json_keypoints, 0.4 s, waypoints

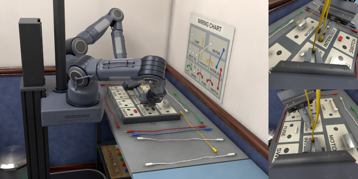R 409 -45 55, 1 75 -66, 100 0 1, 10. L 404 34 55, 38 -65 -66, -87 -50 -2, 11. Base. Camera -104 -1508 750, 27 89 -37, 96 -27 6
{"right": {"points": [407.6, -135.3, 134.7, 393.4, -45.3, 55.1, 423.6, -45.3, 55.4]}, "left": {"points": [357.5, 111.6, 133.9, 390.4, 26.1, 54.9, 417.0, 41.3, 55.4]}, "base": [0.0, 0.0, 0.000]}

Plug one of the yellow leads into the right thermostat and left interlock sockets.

{"right": {"points": [407.3, -134.0, 131.1, 398.3, -44.9, 50.7, 418.3, -45.0, 50.8]}, "left": {"points": [358.0, 110.7, 131.1, 394.9, 28.8, 50.8, 412.3, 38.8, 51.2]}, "base": [-0.6, -0.3, 0.000]}
